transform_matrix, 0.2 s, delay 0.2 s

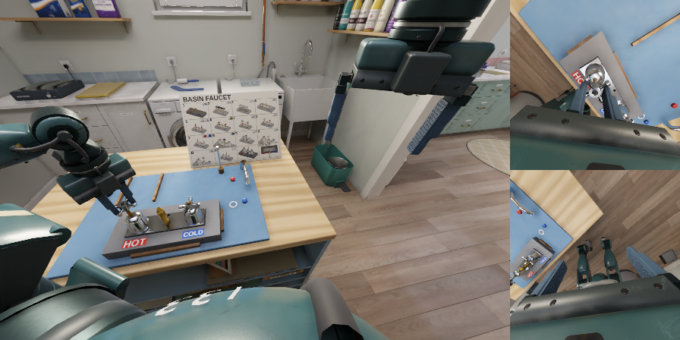R 388 -66 358, 0 0 -100, 0 -100 0, 110. L 250 426 149, 0 0 -100, 96 -27 0, 28. Base. Camera 109 28 493, 71 25 -66, 33 -94 0
right matrix: 1.000 0.001 0.000 0.388 0.001 -1.000 0.000 -0.066 0.000 0.000 -1.000 0.358; gripper: 0.110
left matrix: 0.267 0.964 -0.003 0.250 0.964 -0.267 0.001 0.426 0.000 -0.004 -1.000 0.149; gripper: 0.028
base: 0.000 0.000 0.000

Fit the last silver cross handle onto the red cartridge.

right matrix: 1.000 0.001 0.000 0.388 0.001 -1.000 0.001 -0.066 0.000 -0.001 -1.000 0.357
left matrix: 0.264 0.965 -0.003 0.250 0.965 -0.264 0.001 0.426 0.000 -0.003 -1.000 0.145; gripper: 0.020
